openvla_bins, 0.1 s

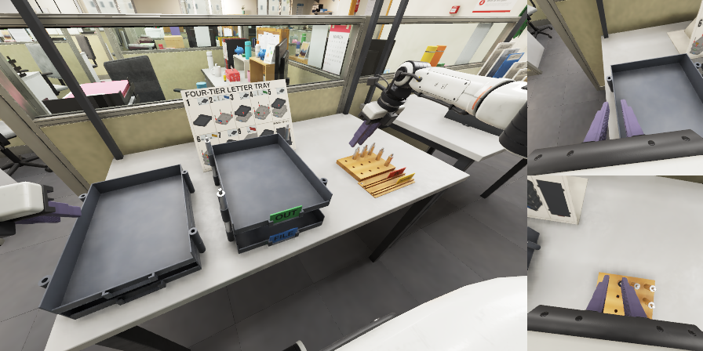R 358 -129 692, -13 53 84, 92 -25 30, 28. L -450 88 406, -23 26 94, 92 -25 29, 28. Base. Head -21 41. Camera 457, 0 -75 -66

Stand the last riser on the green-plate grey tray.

132 135 135 128 128 128 56 128 128 128 128 128 128 55 128 128 128 128 128
